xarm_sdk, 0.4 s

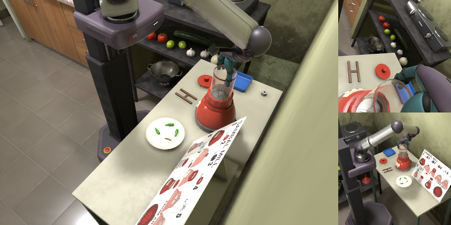R 496 63 249, 0 0 -100, -69 72 0, 75, tips 15 1 124, 24 91 125, 6 91 125, -10 42 56, -22 42 51. Base. Camera 738 -568 803, -40 51 -77, 79 62 0
arm.set_servo_cartesian([496.2, 63.0, 248.7, -179.9, 0.1, -136.1])
arm.set_gripper_position(665)
arm.move_thumb(14.8, 0.9, 124.2)
arm.move_index(24.1, 90.7, 125.3)
arm.move_middle(6.3, 91.4, 124.8)
arm.move_ring(-10.3, 42.0, 56.1)
arm.move_little(-21.7, 41.5, 50.8)
base.move(0.0, 0.0, 0.0)

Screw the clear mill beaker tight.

arm.set_servo_cartesian([496.1, 61.7, 239.9, -179.9, 0.0, -176.0])
arm.set_gripper_position(534)
arm.move_thumb(18.1, 45.2, 118.2)
arm.move_index(22.6, 71.0, 125.3)
arm.move_middle(6.1, 71.5, 122.2)
arm.move_ring(-10.5, 42.2, 55.9)
arm.move_little(-21.2, 41.6, 50.7)
base.move(0.0, 0.1, 0.0)
